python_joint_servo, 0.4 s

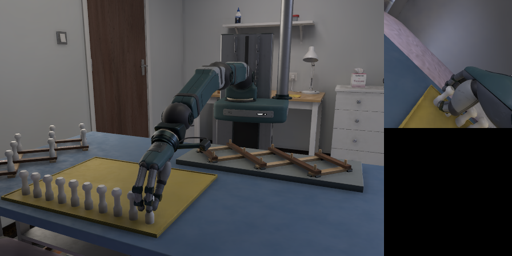R joints 3 80 29 12 0, 930 -36 823, 37 -2 -93, 93 -6 37, 23, tips 15 27 124, 24 65 125, 6 66 125. Torso joints 549. Base. Camera 1501 242 1127, -93 -30 -22, -31 95 -1
arm.servo_j([0.059, 1.395, 0.510, 0.207, 0.001])
arm.gripper.move(0.023)
arm.move_thumb(0.015, 0.027, 0.124)
arm.move_index(0.024, 0.065, 0.125)
arm.move_middle(0.006, 0.066, 0.125)
torso.move(0.549)
base.move(0.000, 0.000, 0.000)

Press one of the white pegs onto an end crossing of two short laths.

arm.gripper.move(0.012)
arm.move_thumb(0.015, 0.031, 0.124)
arm.move_index(0.024, 0.056, 0.125)
arm.move_middle(0.006, 0.059, 0.125)
